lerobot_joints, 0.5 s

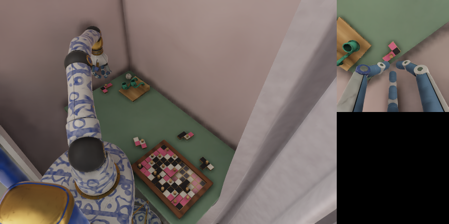R joints -22 69 -19 43 19 70 -63, 677 163 860, -1 0 -100, 33 94 0, 18, tips 0 -17 146, 15 8 146, -15 9 147. Torso joints 544. Base. Camera -306 -267 1784, 64 4 -77, 10 -99 3
{"j1.pos": -21.6, "j2.pos": 69.1, "j3.pos": -19.1, "j4.pos": 43.5, "j5.pos": 19.0, "j6.pos": 70.0, "j7.pos": -62.7, "grip.pos": 13, "thumb_x.pos": 0.0, "thumb_y.pos": -17.0, "thumb_z.pos": 146.0, "index_x.pos": 14.6, "index_y.pos": 8.3, "index_z.pos": 146.2, "middle_x.pos": -15.2, "middle_y.pos": 8.7, "middle_z.pos": 146.5, "t1.pos": 543.8, "forward.pos": 0.0, "left.pos": 0.0, "turn_left.pos": 0.0}

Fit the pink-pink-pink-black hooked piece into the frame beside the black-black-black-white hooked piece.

{"j1.pos": -21.3, "j2.pos": 72.3, "j3.pos": -18.2, "j4.pos": 44.0, "j5.pos": 19.2, "j6.pos": 66.0, "j7.pos": -62.8, "grip.pos": 13, "thumb_x.pos": 0.0, "thumb_y.pos": -17.1, "thumb_z.pos": 146.0, "index_x.pos": 14.7, "index_y.pos": 8.4, "index_z.pos": 146.1, "middle_x.pos": -14.6, "middle_y.pos": 8.2, "middle_z.pos": 146.5, "t1.pos": 543.8, "forward.pos": -0.1, "left.pos": 0.0, "turn_left.pos": 0.0}
